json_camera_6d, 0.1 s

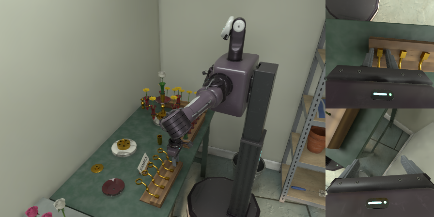R 366 -147 1993, -34 86 39, -26 -48 84, 110. L 74 303 1331, 6 87 49, -41 47 -78, 30. Base. Camera 984, -3 -86 -51
{"right": {"position": [0.366, -0.147, 1.993], "rotation": [-0.904, -0.182, -0.387, -0.261, -0.481, 0.837], "gripper": 0.110}, "left": {"position": [0.074, 0.303, 1.331], "rotation": [0.908, 0.157, -0.388, -0.414, 0.469, -0.780], "gripper": 0.030}, "base": [0.000, 0.000, 0.000]}

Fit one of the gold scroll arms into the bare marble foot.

{"right": {"position": [0.365, -0.147, 1.993], "rotation": [-0.904, -0.182, -0.387, -0.261, -0.481, 0.837], "gripper": 0.110}, "left": {"position": [0.074, 0.303, 1.331], "rotation": [0.908, 0.157, -0.388, -0.414, 0.469, -0.780], "gripper": 0.007}, "base": [0.000, 0.000, 0.000]}
